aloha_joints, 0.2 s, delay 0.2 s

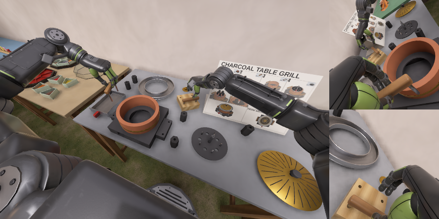R joints 86 14 -87 78 62 -50 34, 600 77 121, 13 11 -98, 78 61 17, 40, tips 15 19 124, 24 74 125, 6 74 125, -10 40 66, -22 39 60. L joints 103 86 -90 82 134 -89 -71, 396 440 210, 6 -17 -98, -30 94 -18, 13, tips 15 -34 124, 23 -61 125, 5 -61 125, -10 -43 56, -22 -42 51. Torso joints 402. Base. Head 23 48. Camera 95 34 519, 61 26 -75, 39 -92 0
[1.804, 1.497, -1.576, 1.434, 2.347, -1.547, -1.240, 0.13, 0.015, -0.034, 0.124, 0.023, -0.061, 0.125, 0.005, -0.061, 0.125, -0.010, -0.043, 0.056, -0.022, -0.042, 0.051, 1.504, 0.241, -1.513, 1.354, 1.076, -0.871, 0.599, 0.42, 0.015, 0.019, 0.124, 0.024, 0.074, 0.125, 0.006, 0.074, 0.125, -0.010, 0.040, 0.066, -0.022, 0.039, 0.060, 0.402, 0.000, 0.000, 0.000, 0.397, 0.839]

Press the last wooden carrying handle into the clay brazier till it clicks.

[1.653, 1.429, -1.632, 1.295, 2.387, -1.650, -1.620, 0.00, 0.017, -0.057, 0.115, 0.022, -0.050, 0.121, 0.006, -0.051, 0.120, -0.010, -0.043, 0.056, -0.021, -0.042, 0.051, 1.504, 0.241, -1.513, 1.354, 1.077, -0.871, 0.599, 0.42, 0.015, 0.019, 0.124, 0.024, 0.074, 0.126, 0.006, 0.074, 0.125, -0.010, 0.040, 0.067, -0.021, 0.039, 0.059, 0.402, 0.000, 0.000, 0.000, 0.395, 0.839]
